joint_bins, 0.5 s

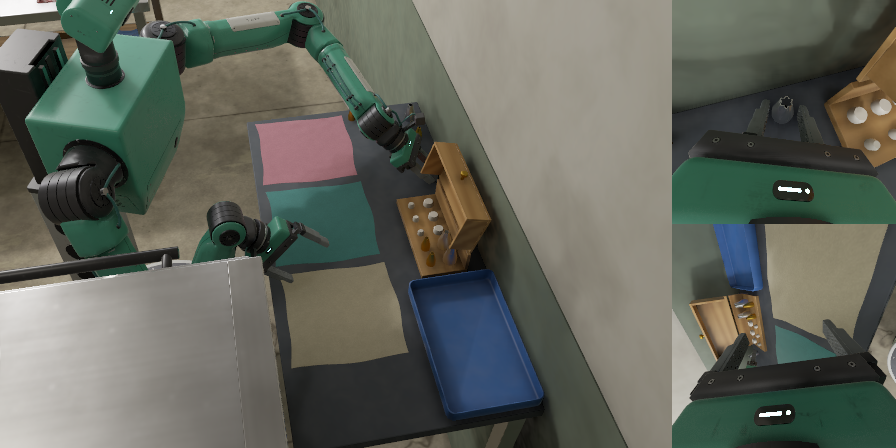R joints 21 14 -8 140 -156 109 -89, 528 -195 993, 68 24 -69, -60 -36 -71, 110. L joints 79 44 -95 94 35 -50 67, 774 233 880, 74 -6 -67, -10 -100 -2, 41. Torso joints 608. Base. Camera 751 -1061 2126, -12 65 -75, 99 17 0

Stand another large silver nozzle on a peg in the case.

128 128 128 128 128 128 128 255 128 128 128 128 128 127 127 77 128 128 128 128
